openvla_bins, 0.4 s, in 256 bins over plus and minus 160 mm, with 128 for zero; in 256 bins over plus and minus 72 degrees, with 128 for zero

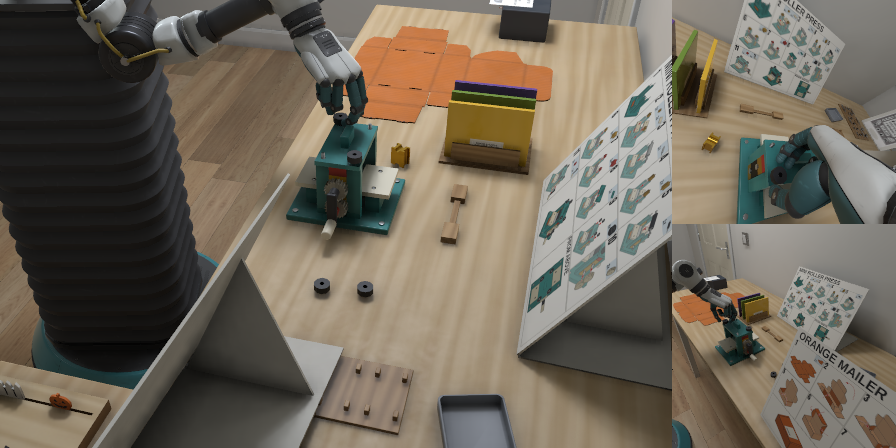R 7 -182 1187, 2 78 63, 68 45 -58, 29, tips 15 25 124, 24 69 125, 6 68 125, -10 40 66, -21 39 59. Base. Camera 720, -1 -79 -61

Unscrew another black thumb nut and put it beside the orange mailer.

128 129 128 129 192 177 49 128 131 128 128 124 128 128 127 128 128 128 128 128 128 128 128 128 128
